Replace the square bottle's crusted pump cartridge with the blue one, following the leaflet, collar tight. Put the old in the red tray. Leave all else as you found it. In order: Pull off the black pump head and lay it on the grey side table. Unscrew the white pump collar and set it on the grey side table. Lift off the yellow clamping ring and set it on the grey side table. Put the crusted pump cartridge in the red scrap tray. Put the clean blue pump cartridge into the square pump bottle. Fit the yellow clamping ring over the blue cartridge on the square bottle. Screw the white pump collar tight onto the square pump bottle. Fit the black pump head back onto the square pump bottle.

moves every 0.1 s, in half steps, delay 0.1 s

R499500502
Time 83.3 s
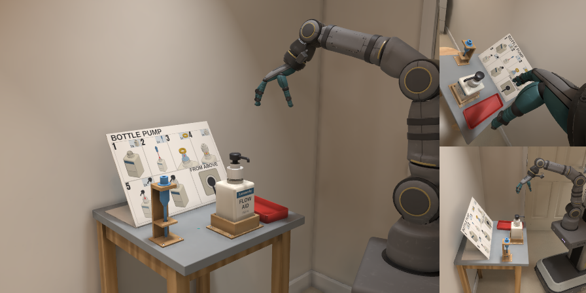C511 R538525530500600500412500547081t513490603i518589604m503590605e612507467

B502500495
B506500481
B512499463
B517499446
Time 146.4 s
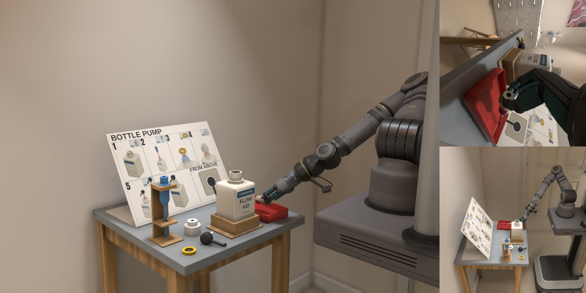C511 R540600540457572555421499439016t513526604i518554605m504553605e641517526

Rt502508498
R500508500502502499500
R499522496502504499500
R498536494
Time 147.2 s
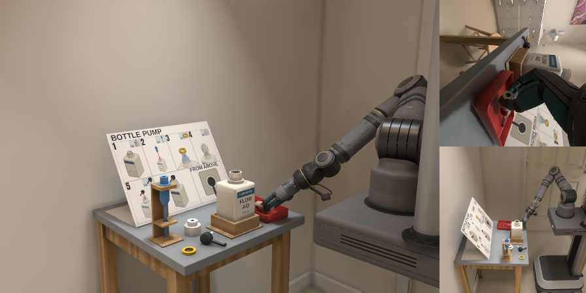C511 R540607539459572556419500441016t514525605i517554605m504553605e638520529

hold
Rt500504499i500497499
R500500500t501500500i499500500
R498498501t501499500i500501500m500501500
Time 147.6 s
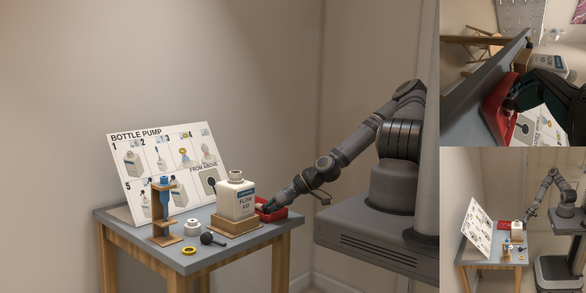C511 R540610539459572557419500441016t513525605i517554605m504553605e637522530

Rt501499500i500502500m500502500
Rt500498500i500502500m500503500
Rt500497500i500503500m500503500
Rt500492500i500507500m500508500
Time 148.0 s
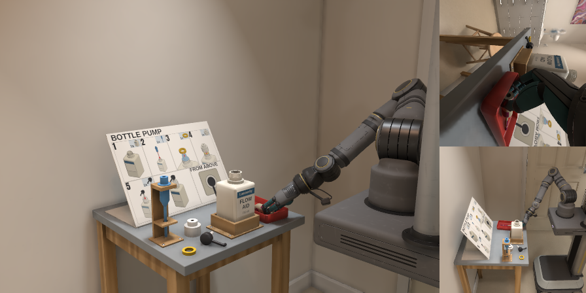C511 R540609539459572557419500441020t514523605i517556605m504555605e637522530

hold
Rt499496500
hold
Ri501500500
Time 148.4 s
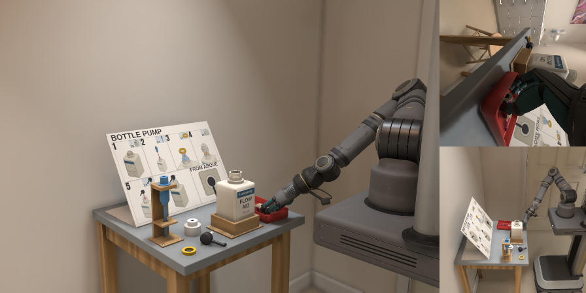C511 R540609539459572557419500441034t513516605i517563606m504562605e637522530

hold
R499500498
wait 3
R500484500m500499500
R500468503
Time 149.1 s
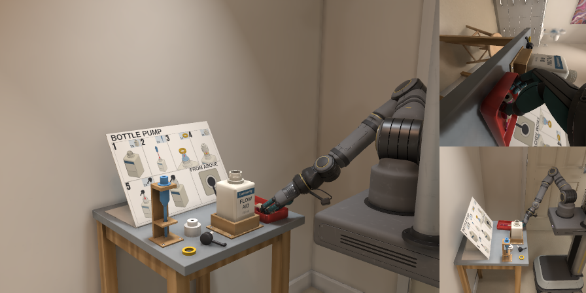C511 R540609539459572557419500441034t513516605i518563606m504563605e637521530

R498440501497502500500
R496416501493506501500
R483388496486512499500
R470370489477518498500
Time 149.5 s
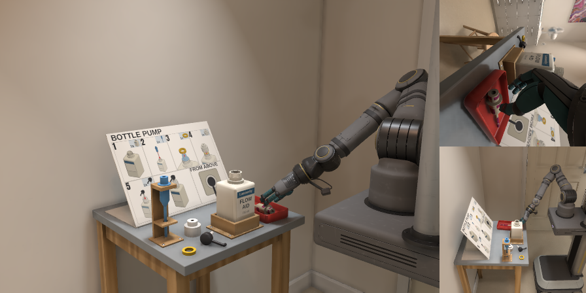C511 R539600539460573556418499443034t513516605i518563606m504562605e638515527

R446364480469524497500
R425370469462528498500
R403382462452536499500
R386396455443542498500
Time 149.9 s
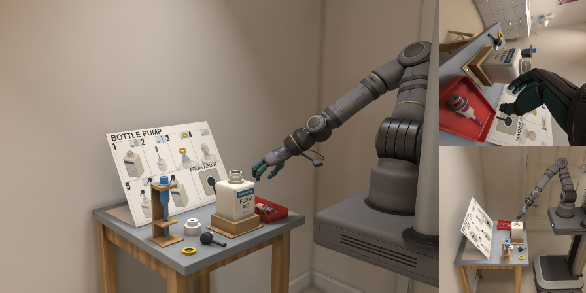C511 R531579536469582547411492455034t513516605i518563606m504562605e632497516

R374414449436548496500
R366430446432552497500
R363444445431552498500
R366454446432552500500e379486458
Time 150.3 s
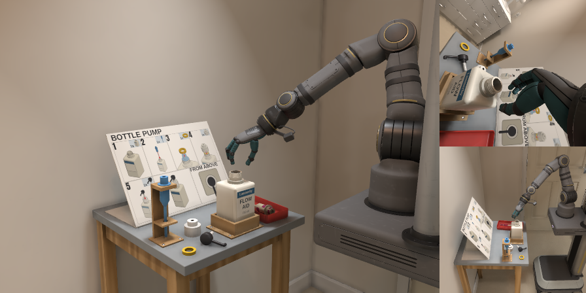C511 R512566527481596522402484485034t513516605i518563606m504562605e613484505

R367464447435552497500e386502473
R367476447438550497500
R366490446441548495500
R364504444445544497500
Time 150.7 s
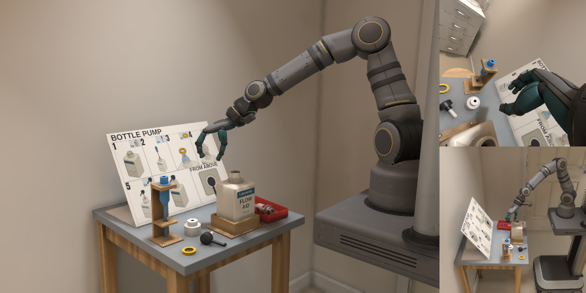C511 R490560517484598491403486519034t513516605i518563606m504562605e594483500

R371518443452538496500
R383532444459534498500
R413538456470526499500
R445540468480518498500
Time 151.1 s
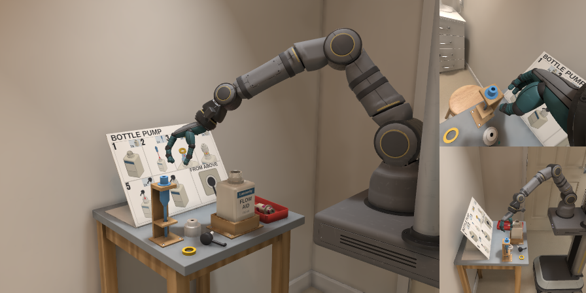C511 R469562507482593468409497542034t513516605i518563606m504562605e576489499

R474532485489510499500
R491522495
hold
hold
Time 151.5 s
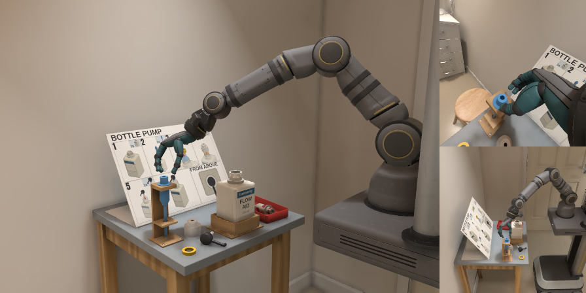C511 R464566503480591462412500547034t513516605i518563606m504562605e569494498

hold
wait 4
R503500503
hold
hold
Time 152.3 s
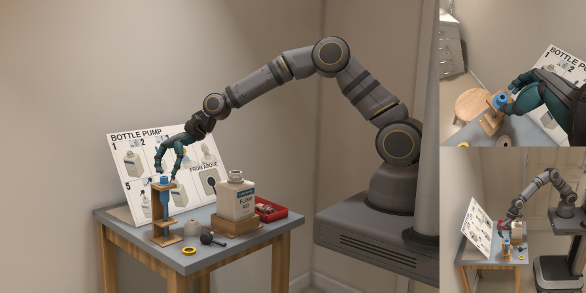C511 R464567503480591463412500547034t513516605i518563606m504562605e569494498

R501498502
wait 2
R499508496
R496520493
R494528490
R494528490t500504500i500497500m500497500
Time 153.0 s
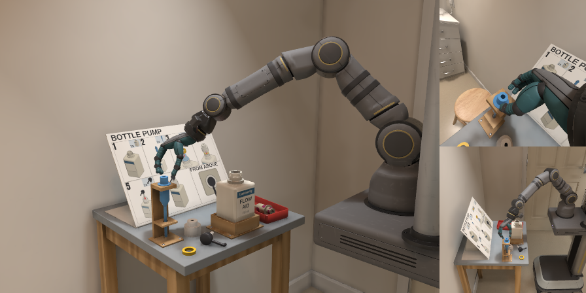C511 R464568503480591463412500547034t513516605i518563606m504562605e568495498

R496520493t500510500i500491500m500492500
R499512496t500505499i500494500m500496500
Rt500507498i499496499
Rt500502500i500497500m500498500
